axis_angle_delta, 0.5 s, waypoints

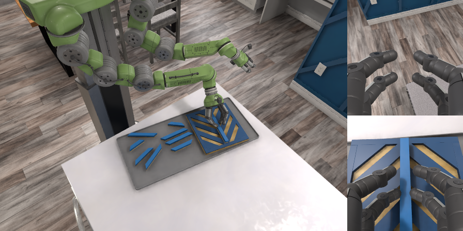R 603 139 66, 62 -34 -71, -49 -87 0, 22, tips 18 -19 147, 18 19 147, -18 14 145, -18 -14 145. L 537 547 124, 43 61 -67, 82 -58 0, 21, tips 18 19 146, 18 -19 147, -18 -19 147, -18 19 147. Base. Camera 893 -578 1108, -38 47 -80, 77 63 1

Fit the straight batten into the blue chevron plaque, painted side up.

right position: 0.1 -0.1 -0.6; rotation: -0.43 -0.90 0.00 1.9; gripper: 2.2; thumb: 0.0 0.0 0.0; index: 0.0 0.0 0.0; middle: 0.0 -1.7 -0.8; ring: 0.0 1.7 -0.8
left position: 0.0 0.0 0.0; rotation: -0.78 -0.63 0.02 0.1; thumb: 0.0 0.0 0.0; index: 0.0 0.0 0.0; middle: 0.0 0.0 0.0; ring: 0.0 0.0 0.0
base: 0.0 0.0 0.0
